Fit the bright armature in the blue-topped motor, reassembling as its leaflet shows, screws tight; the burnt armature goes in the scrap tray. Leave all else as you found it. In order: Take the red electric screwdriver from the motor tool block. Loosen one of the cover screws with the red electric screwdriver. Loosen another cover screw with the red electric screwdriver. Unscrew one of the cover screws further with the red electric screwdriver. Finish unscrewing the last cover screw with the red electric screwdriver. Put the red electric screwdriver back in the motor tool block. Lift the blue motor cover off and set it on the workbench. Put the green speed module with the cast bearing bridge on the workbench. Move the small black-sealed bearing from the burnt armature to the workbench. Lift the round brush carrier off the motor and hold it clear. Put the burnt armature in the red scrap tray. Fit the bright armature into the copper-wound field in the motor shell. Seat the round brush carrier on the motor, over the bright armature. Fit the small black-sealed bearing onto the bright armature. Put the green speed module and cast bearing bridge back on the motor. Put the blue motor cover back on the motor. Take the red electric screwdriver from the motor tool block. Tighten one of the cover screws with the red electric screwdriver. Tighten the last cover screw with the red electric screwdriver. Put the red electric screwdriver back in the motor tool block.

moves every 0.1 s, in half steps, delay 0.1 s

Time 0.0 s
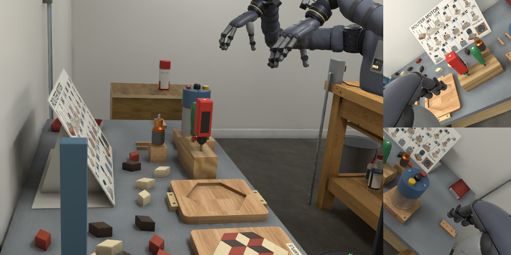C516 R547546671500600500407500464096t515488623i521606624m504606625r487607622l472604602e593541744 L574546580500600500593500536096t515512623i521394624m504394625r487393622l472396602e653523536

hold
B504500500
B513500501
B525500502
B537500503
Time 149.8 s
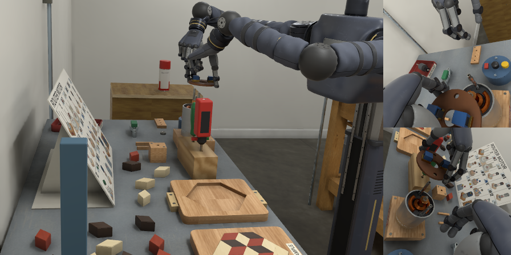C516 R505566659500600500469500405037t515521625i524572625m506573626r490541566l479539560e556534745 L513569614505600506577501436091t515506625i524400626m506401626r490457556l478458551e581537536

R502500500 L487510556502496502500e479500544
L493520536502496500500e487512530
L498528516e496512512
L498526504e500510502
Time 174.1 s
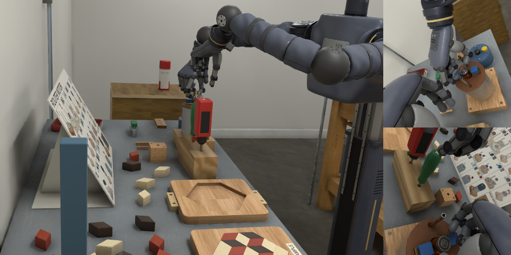C516 R508586627509600503445507417019t517523606i517571608m506544574r490540564l478540558e538541724 L517565594500600500553500415030t515475625i524431626m506431626r490460566l479461560e587539526

R502460500l500499501
R500472500l500500501
R500490500
hold
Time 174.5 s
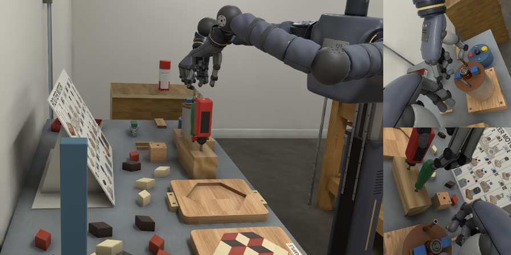C516 R509579627509600503445507417019t517523606i517571608m506544574r490540566l479539560e537538723 L517565594500600500553500415030t515475625i524431626m506431626r490460566l479461560e587539526

hold
Rt500500501i499500501m500500501
Rt501496507i499506509m499500509
Rt502485515i501518516m498508528
Rt501473516i503528514m499535545
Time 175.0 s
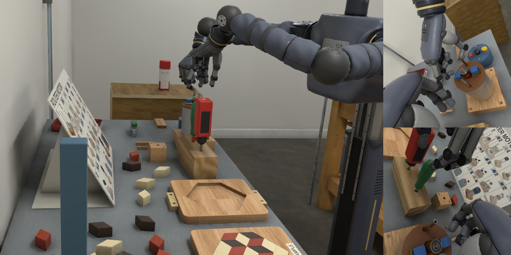C516 R509579627509600503445508417023t518521611i516575614m506543580r490540566l479539560e537538723 L517565594500600500553500415030t515475625i524431626m506431626r490460566l479461560e587539526

Rt498471509i507526506m500557539
Rt497480502m501551521
Rm502528503
Rt499497499m501511500
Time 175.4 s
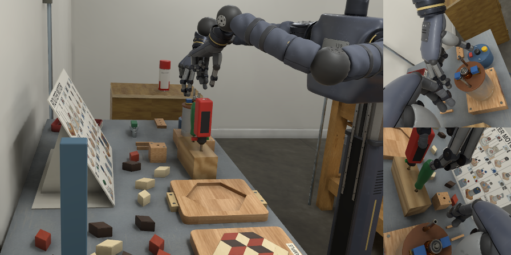C516 R509579627509600503445508417096t516489624i523605624m505599626r490540566l479539560e537538723 L517565594500600500553500415030t515475625i524431626m506431626r490460566l479461560e587539526

hold
R498492500t499507501i501490501m500492500
R496476502500502500500t499515501i501484501m500489500
R486466506500506502500t500515501i500486501m500489500
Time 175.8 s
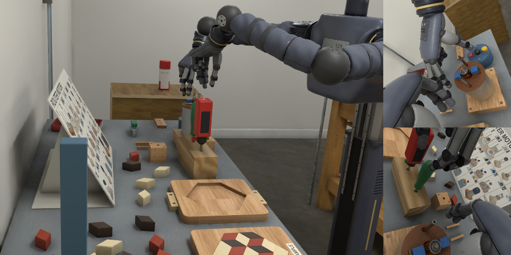C516 R508579627509600503445508417096t515490623i523603625m506603626r490540566l479539560e537538723 L517565594500600500553500415030t515475625i524431626m506431626r490460566l479461560e587539526

R464472513500516502500t500512500i500488500m500488500
R445492523500524502500t500512500i500488500m500488500
R431516528500528504500t500514500i500489500m500488500
R423538530500530504500t500512500i500489500m500488500
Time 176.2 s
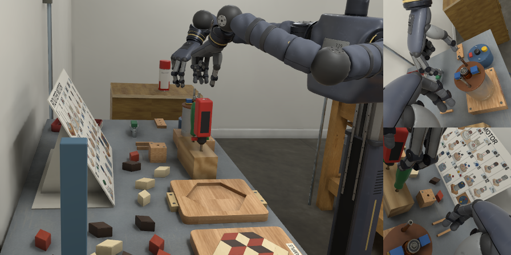C516 R499574631508600502434506425058t515510624i524581625m506585625r490540566l479539560e537536723 L517565594500600500553500415030t515475625i524431626m506431626r490460566l479461560e587539526

R423554530500532504500t500509500i500495500m500489500e500512498
R427562528502530506500t500502500i500496500m500495500e498510496
R427564528502530506500t500502500i500498500m500497500e496516492
R427564528500530504500t500502499i500496499m500498499l500500499
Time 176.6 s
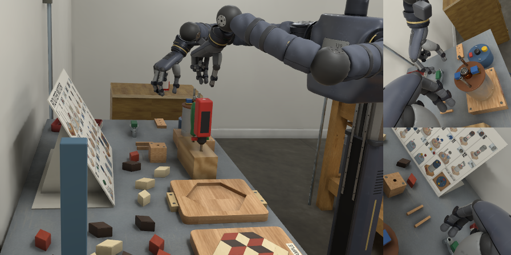C516 R482586637505600501419505442039t515519625i524574626m506574626r490540566l479539560e537539723 L517565594500600500553500415030t515475625i524431626m506431626r490460566l479461560e587539526

R427564528500530504500t500501500i500499500m500499500l501500500
R429564528500530506500t500501500
R431562526500530506500 L500500500
R437556525500526504500
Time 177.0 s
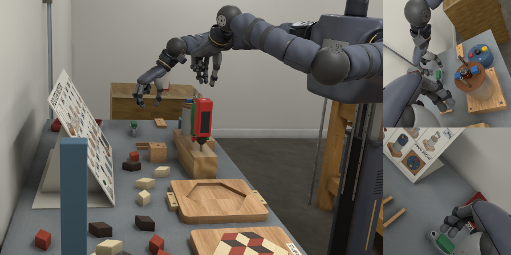C516 R468598643503600500409503460036t515521624i524572625m506573625r490540566l479539560e535544719 L517565594500600500553500415030t515475625i524431626m506431626r490460566l479461560e587539526

R448546519500522504500
R460536515500518504500
R474528511502512504500
R484518506500506504500
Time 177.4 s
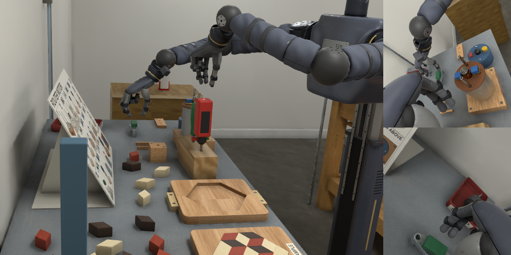C516 R456609648501600500403501477036t515521624i524572626m506573625r490540566l479539560e533549713 L516565594500600500553500415030t515475625i524431626m506431626r490460566l479461560e587539526

R492508502500504502500
hold
hold
R504514498500502500500
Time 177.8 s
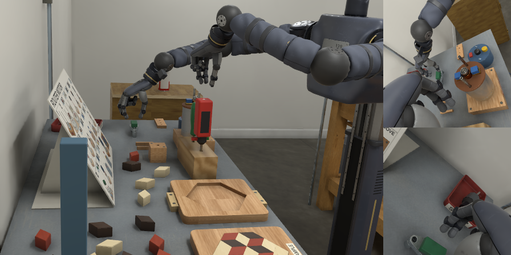C516 R454611649500600500402500480036t515521624i524572626m506573625r490540566l479539560e533550712 L516565594500600500553500415030t515475625i524431626m506431626r490460566l479461560e587539526

R506528498
R504530500
R500522500
R500512500500502500500
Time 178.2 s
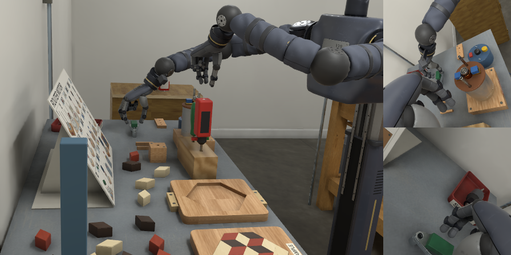C516 R455616648500600500402500480036t515521624i524572626m506573625r490540566l479539560e533552711 L516565594500600500553500415030t515475625i524431626m506431626r490460566l479461560e587539526

hold
R502498500500500500500
hold
Rt500504500i500495500m500495500
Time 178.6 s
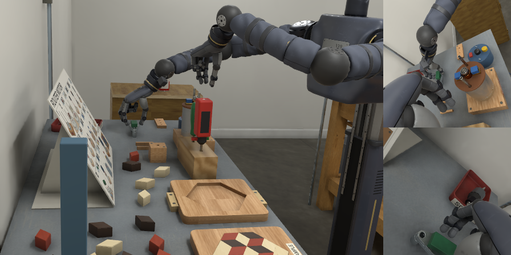C516 R455617648500600500402500481036t515521624i524572626m506573625r490540566l479539560e533553711 L517565594500600500553500415030t515475625i524431626m506431626r490460566l479461560e587539526

Rt500505500i500494500
Ri500494500m500495500
Rt500504500i500494500m500495500
Rt500504500i500494500m500495500
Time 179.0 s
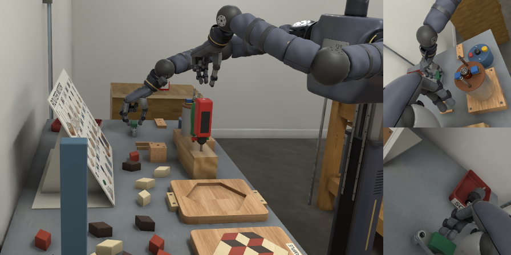C516 R455617648500600500402500481026t515526624i524566626m506567626r490540566l479539560e533553711 L516565594500600500553500415030t515475625i524431626m506431626r490460566l479461560e587539526

Rt500504500i500494500m500494500
Rt500501500i500498500m500494500
Rt500502499i500497499m500499499
Rt500507498i499496498m500499498r500501499l500500499
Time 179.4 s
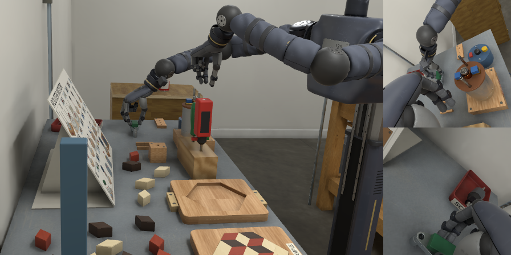C516 R455617648500600500402500481020t515527625i524562626m506562626r490540566l479539560e533553711 L516565594500600500553500415030t515475625i524431626m506431626r490460566l479461560e587539526

Rt501512497i499495498m500497498r500500497l500500497
R500500500t501513497i499494498m500495498
Rr500500497l500500497
Rr500500497l500500498
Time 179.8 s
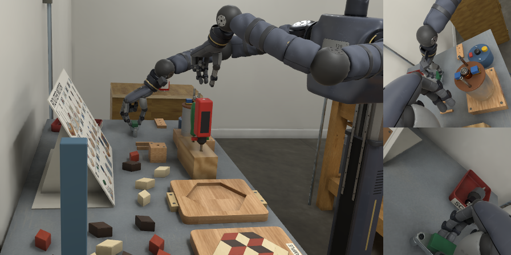C516 R455617648500600500402500481018t515529624i524561625m506562625r491540563l479539557e533553711 L516565594500600500553500415030t515475625i524431626m506431626r490460566l479461560e587539526

Rl501500498
Rt502511497r499500497l501501498
R500496500
R500480500r500501497l500500498
R504458498l500500498e498476508
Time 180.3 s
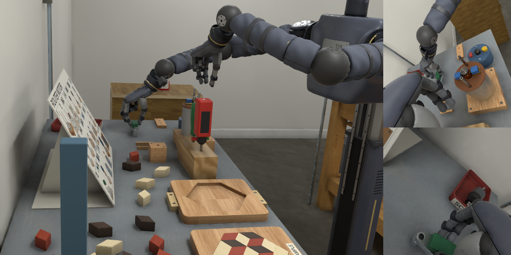C516 R455617648500600500402500481018t515529624i524561625m506562625r490540560l479540554e533553711 L516565594500600500553500415030t515475625i524431626m506431626r490460566l479461560e587539526

R520444492
R538436485
R554428479r499501499l500501499
R563418473
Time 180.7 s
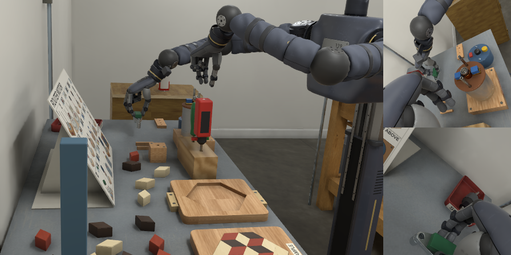C516 R458608647500600500402500481018t515529624i524561625m506562625r491541557l479540552e534548714 L516565594501600500553500415030t515475625i524431626m506431626r490460566l479461560e587539526

R569416472
R571418472500498498500r500502499l500501499
R569418474e500464508
R569418472
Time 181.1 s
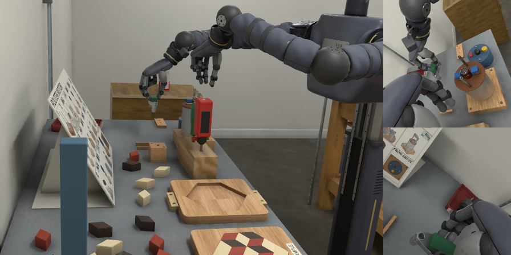C516 R473588641499600500402499481018t515529624i524561625m506562625r490542556l478541551e535542718 L516565594501600500553500415030t515475625i524431626m506431626r490460566l479461560e587539526

R571418472
R573420470
R577428468500498498500
R581440466
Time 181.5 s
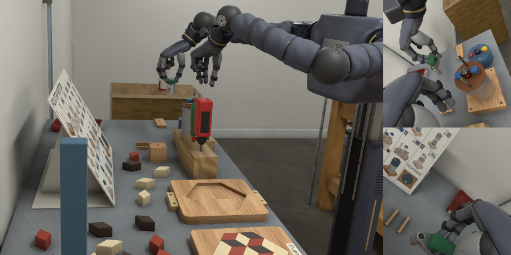C516 R488571635500600500402499481018t515529624i524561625m506562625r490543556l478542551e534535718 L516565594501600500553500415030t515475625i524431626m506431626r490460566l479461560e587539526

R575458470
R567474473
R550492479502498500500e492486484
R534510485
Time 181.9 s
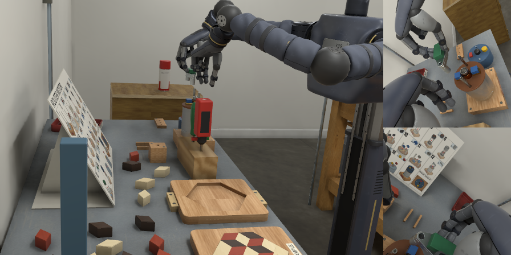C516 R505561629500600500402500480018t515529624i524561625m506562625r490543556l478542551e532531713 L517565594500600500553500415030t515475625i524431626m506431626r490460566l479461560e587539526

R518520492
R506524498500500498500
R500516500
hold
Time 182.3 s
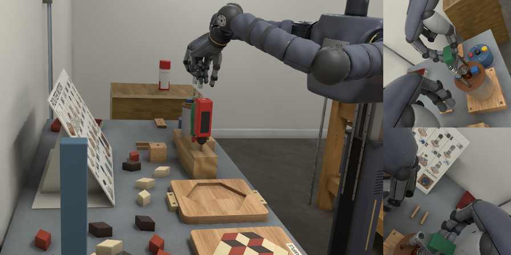C516 R509564627500600501402500479018t515529624i524561625m506562625r490543556l478542551e531532712 L517565594500600500553500415030t515475625i524431626m506431626r490460566l479461560e587539526

hold
hold
R500504500500502498500
R498510500500506498500
R500510498
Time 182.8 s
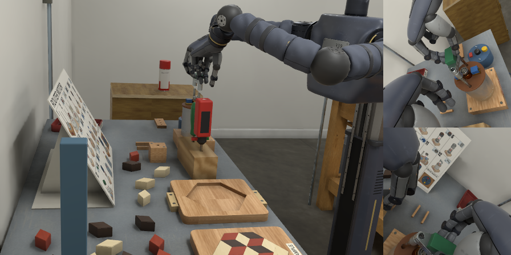C516 R509566627500600500402500479018t515529624i524561625m506562625r490543556l478542551e531532712 L517565594500600500553500415030t515475625i524431626m506431626r490460566l479461560e587539526

R500508498
R502506500500502500500
R504502502
R502500502500504500500
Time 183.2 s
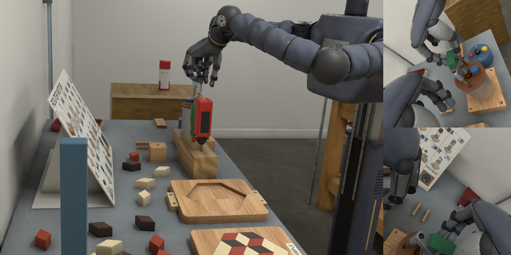C516 R509568626501600500402501482018t515529624i524561625m506562625r490543556l478542551e531533711 L516565594500600500553500415030t515475625i524431626m506431626r490460566l479461560e587539526

R498500504
R496500502
R496500498500498500500
R500500494500494500500
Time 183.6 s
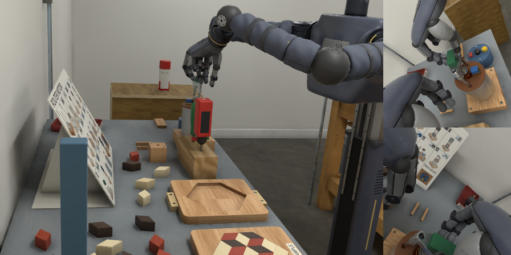C516 R509568627501600500401501484018t515529624i524561625m506562625r490543556l478542551e531533711 L516565594500600500553500415030t515475625i524431626m506431626r490460566l479461560e587539526

R502500494500492500500
R506500496500494500500
R506500502500496500500
R504502506
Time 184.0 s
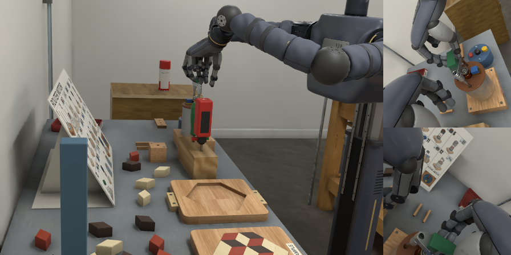C516 R509568626501600500402501480018t515529624i524561625m506562625r490543556l478542551e531533711 L516565594500600500553500415030t515475625i524431626m506431626r490460566l479461560e587539526

R500502506500502500500
R498500502500504500500
R498500498500504500500
hold
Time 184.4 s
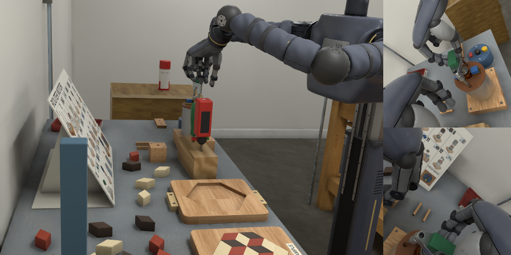C516 R509569627501600500402501480018t516529624i524562625m506562625r490543556l478542551e531534712 L516565594500600500553500415030t515475625i524431626m506431626r490460566l479461560e587539526

hold
hold
R500506500
R498512500
hold
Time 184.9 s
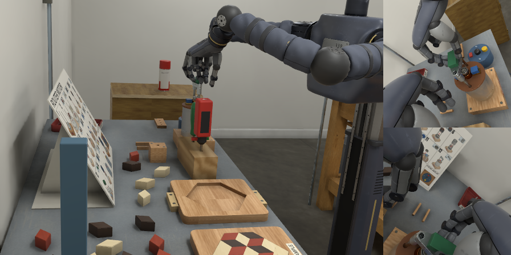C516 R509569627501600500402501481018t516529624i524562625m506562625r490543556l478542551e531534711 L517565594500600500553500415030t515475625i524431626m506431626r490460566l479461560e587539526

R498502500
hold
R500500498
R502500498
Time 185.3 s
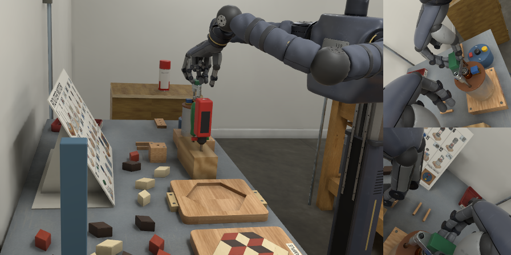C516 R509570627501600500402501481018t516529624i524561625m506562625r490543556l478542551e531534712 L517565594500600500553500415030t515475625i524431626m506431626r490460566l479461560e587539526

R504502498
R504502500
R502500502500502500500
R500500502500504500500
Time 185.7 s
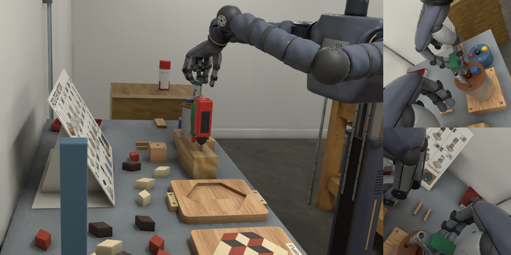C516 R509571626501600500402501481018t515529624i524561625m506562625r490543556l478542551e531535711 L516565594500600500553500415030t515475625i524431626m506431626r490460566l479461560e587539526

R498500502
R496502500
hold
R500500498500498500500
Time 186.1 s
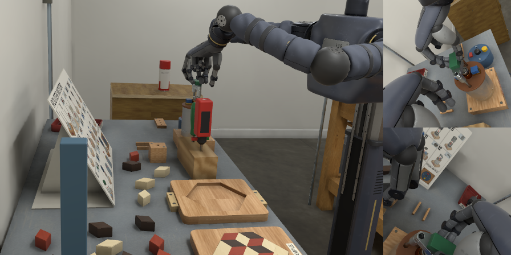C516 R509571627501600500401501483018t515529624i524561625m506562625r490543556l478542551e531535711 L516565594500600500553500415030t515475625i524431626m506431626r490460566l479461560e587539526

R502500498
R502506500
R502512500
R502510500500498502500
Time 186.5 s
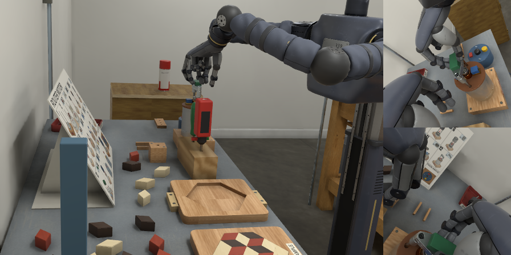C516 R509572626501600500402501482018t515529624i524561625m506562625r490543556l478542551e531535711 L517565594500600500553500415030t515475625i524431626m506431626r490460566l479461560e587539526

R502504498
R502500500500498500500
R502502500
R500502502500502500500
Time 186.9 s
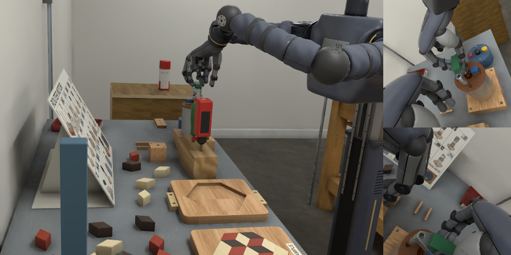C516 R509573626500600500402501481018t515529624i524562625m506562625r490543556l478542551e531536712 L516565594500600500553500415030t515475625i524431626m506431626r490460566l479461560e587539526

R498500502500504500500
R498500500
R498500498
R500502498
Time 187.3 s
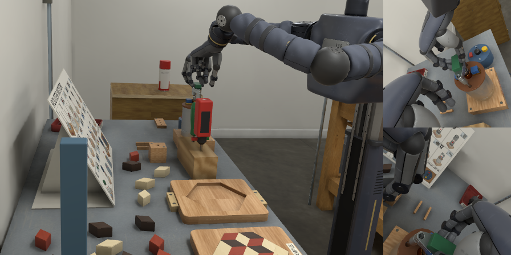C516 R509574627501600500402501482018t515529624i524561625m506562625r490543556l478542551e531536712 L516565594500600500553500415030t515475625i524431626m506431626r490460566l479461560e587539526

hold
R502500500500498500500
hold
hold
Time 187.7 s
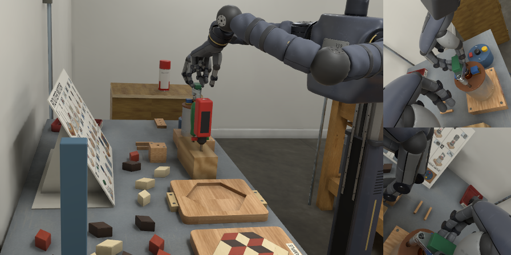C516 R509574626501600501402501482018t515529624i524561625m506562625r490543556l478542551e531536711 L516565594500600500553500415030t515475625i524431626m506431626r490460566l479461560e587539526

R502516500
R502532500
R500530502
R500518502
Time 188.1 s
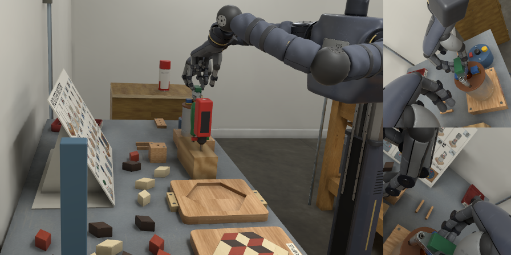C516 R509577626501600500402501481018t515529624i524562625m506562625r490543556l478542551e531538712 L517565594500600500553500415030t515475625i524431626m506431626r490460566l479461560e587539526

R502512500
R502508500
hold
R500500500
